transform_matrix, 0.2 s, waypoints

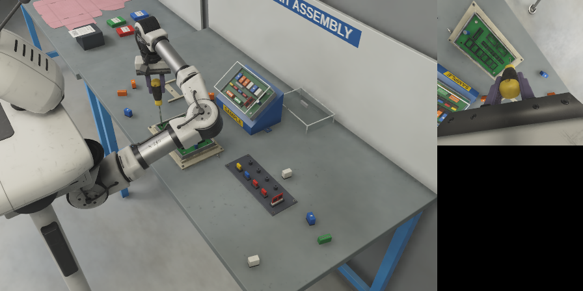R 596 277 192, 1 0 -100, -87 50 -1, 31. Base. Camera 111 -853 1044, 40 62 -68, 83 -55 -1
matrix: -0.496 -0.868 0.009 0.596 -0.868 0.496 0.001 0.277 -0.006 -0.007 -1.000 0.192; gripper: 0.031
base: 0.000 0.000 0.000

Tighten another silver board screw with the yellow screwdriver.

matrix: -0.750 -0.662 0.009 0.597 -0.662 0.750 -0.002 0.276 -0.006 -0.007 -1.000 0.189; gripper: 0.022
